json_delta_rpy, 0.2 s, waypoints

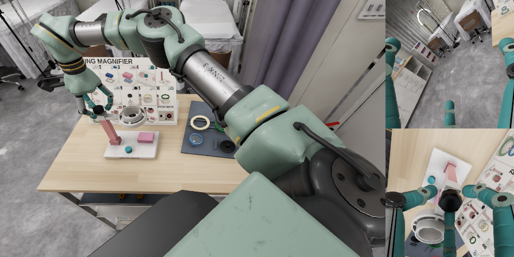R 630 -82 1015, 0 0 -100, 68 -73 0, 43, tips 0 -29 146, 25 15 146, -26 15 146. L 259 476 1121, 96 -27 -10, -28 -94 -19, 142, tips 0 82 147, 71 -41 147, -71 -41 147. Base. Head -40 49. Camera 84 -48 1419, 50 -42 -75, -64 -77 0

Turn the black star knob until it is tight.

{"right": {"position": {"x": -0.3, "y": 0.0, "z": 0.1}, "rotation": {"roll": 0.0, "pitch": 0.1, "yaw": 34.5}, "grip": 0.28, "thumb": {"thumb_x": 0.0, "thumb_y": 3.5, "thumb_z": 0.0}, "index": {"index_x": -3.0, "index_y": -1.9, "index_z": 0.0}, "middle": {"middle_x": 3.4, "middle_y": -2.0, "middle_z": 0.0}}, "left": {"rotation": {"roll": 0.1, "pitch": -0.1, "yaw": 0.0}}}
